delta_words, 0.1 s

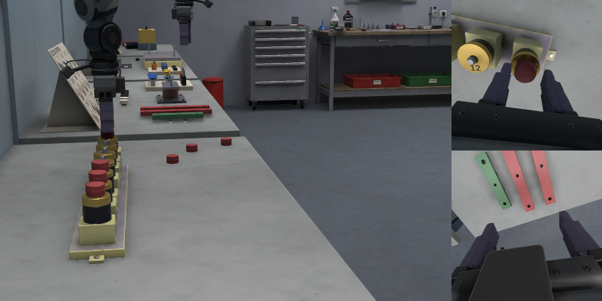R -146 143 2392, 0 100 0, 3 0 100, 94. L -286 290 1544, 0 100 0, -14 0 99, 46. Base. Camera 415, 0 22 97, 100 1 0

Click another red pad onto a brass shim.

R right 0 L right 14 up 24 away 20 tipaway 0
